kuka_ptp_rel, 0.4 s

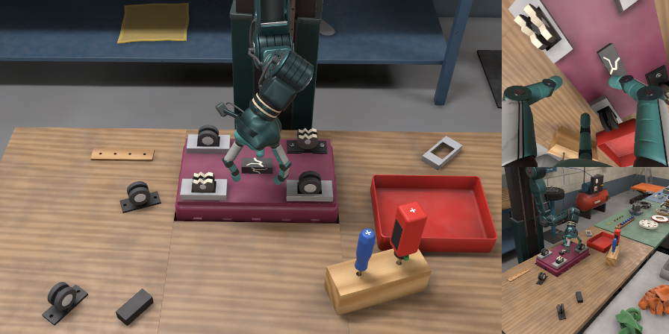R joints -15 5 119 -40 -105 -125, 410 15 124, 0 0 -100, -53 85 0, 82, tips 0 -49 152, 43 25 152, -43 25 152. Torso joints 803. Base. Camera 1345 132 1096, -69 -10 -72, -13 99 -1

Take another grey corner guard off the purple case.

PTP_REL {A1 1.92, A2 0.54, A3 -0.28, A4 -0.05, A5 -0.41, A6 -0.21}
GRIP(82.8)
